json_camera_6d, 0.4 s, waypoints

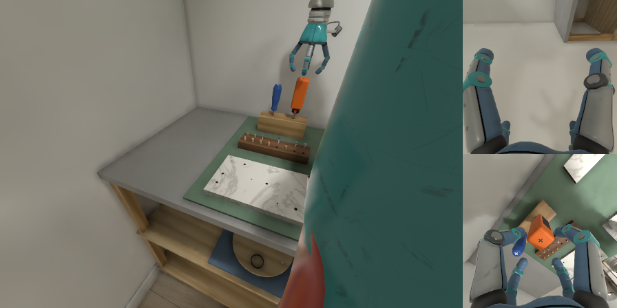R 256 -292 598, -1 79 61, -41 55 -72, 64, tips 0 -39 123, 39 0 123, 0 39 123, -39 0 123. L -504 242 18, -1 -60 80, 70 57 43, 126, tips 0 86 115, 86 0 115, 0 -86 115, -86 0 115. Base. Head -57 37. Camera 389, 0 -80 -60
{"right": {"position": [0.256, -0.292, 0.598], "rotation": [0.910, 0.262, -0.321, -0.414, 0.554, -0.722], "gripper": 0.064, "thumb": [0.000, -0.039, 0.123], "index": [0.039, 0.000, 0.123], "middle": [0.000, 0.039, 0.123], "ring": [-0.039, 0.000, 0.123]}, "left": {"position": [-0.504, 0.242, 0.018], "rotation": [0.716, -0.564, -0.410, 0.698, 0.572, 0.431], "gripper": 0.126, "thumb": [0.000, 0.086, 0.115], "index": [0.086, 0.000, 0.115], "middle": [0.000, -0.086, 0.115], "ring": [-0.086, 0.000, 0.115]}, "base": [0.000, 0.000, 0.000], "head": [-0.998, 0.641]}

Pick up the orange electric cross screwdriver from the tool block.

{"right": {"position": [0.254, -0.213, 0.657], "rotation": [0.905, 0.268, -0.330, -0.425, 0.551, -0.718], "gripper": 0.064, "thumb": [0.000, -0.040, 0.123], "index": [0.040, 0.000, 0.123], "middle": [0.000, 0.039, 0.123], "ring": [-0.040, 0.000, 0.123]}, "left": {"position": [-0.504, 0.242, 0.019], "rotation": [0.716, -0.565, -0.410, 0.698, 0.572, 0.431], "gripper": 0.126, "thumb": [0.000, 0.086, 0.115], "index": [0.086, 0.000, 0.115], "middle": [0.000, -0.086, 0.115], "ring": [-0.086, 0.000, 0.115]}, "base": [0.000, 0.000, 0.000], "head": [-0.997, 0.641]}
